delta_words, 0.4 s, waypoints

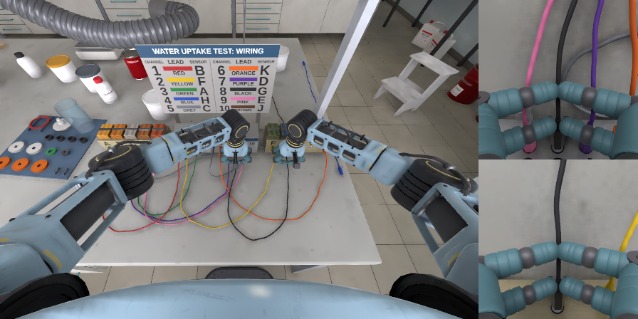R 183 621 411, 0 100 9, -100 0 -1, 0, tips 19 -6 108, 19 7 108, -19 8 108, -19 -9 107. L -13 620 411, 0 100 9, -100 0 0, 0, tips 19 6 110, 19 -7 109, -19 -9 108, -19 9 108. Base. Head 0 56. Camera 644, 0 83 56, 100 0 0

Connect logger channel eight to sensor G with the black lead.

R away 13t500505496i500493495m500494496r500506496 L left 1 up 1 away 13 tipaway 0t500497498i500504497m500502499r500498499 B500500500 E501499
